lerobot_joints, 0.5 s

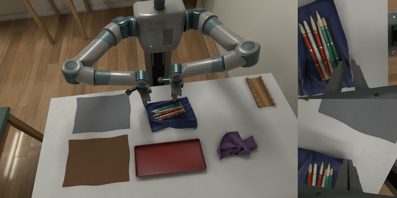R joints 99 39 -103 126 -89 80 -15, 477 -153 910, 0 0 -100, -98 -21 0, 2. L joints 104 20 -107 122 94 -73 11, 459 33 907, 0 0 -100, -100 -4 0, 23. Torso joints 664. Base. Camera 1057 -133 1934, -51 1 -86, 11 99 -6
{"right_j1.pos": 99.3, "right_j2.pos": 38.5, "right_j3.pos": -103.0, "right_j4.pos": 126.3, "right_j5.pos": -88.6, "right_j6.pos": 79.9, "right_j7.pos": -15.3, "right_grip.pos": 1, "left_j1.pos": 103.6, "left_j2.pos": 19.9, "left_j3.pos": -107.5, "left_j4.pos": 121.9, "left_j5.pos": 94.2, "left_j6.pos": -72.7, "left_j7.pos": 11.5, "left_grip.pos": 18, "t1.pos": 663.5, "forward.pos": 0.0, "left.pos": 0.0, "turn_left.pos": 0.0}

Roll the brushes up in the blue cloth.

{"right_j1.pos": 99.3, "right_j2.pos": 38.5, "right_j3.pos": -103.0, "right_j4.pos": 126.3, "right_j5.pos": -88.6, "right_j6.pos": 79.9, "right_j7.pos": -15.3, "right_grip.pos": 0, "left_j1.pos": 102.7, "left_j2.pos": 19.1, "left_j3.pos": -107.9, "left_j4.pos": 121.7, "left_j5.pos": 93.0, "left_j6.pos": -72.3, "left_j7.pos": 12.3, "left_grip.pos": 18, "t1.pos": 663.6, "forward.pos": 0.0, "left.pos": 0.0, "turn_left.pos": 0.0}
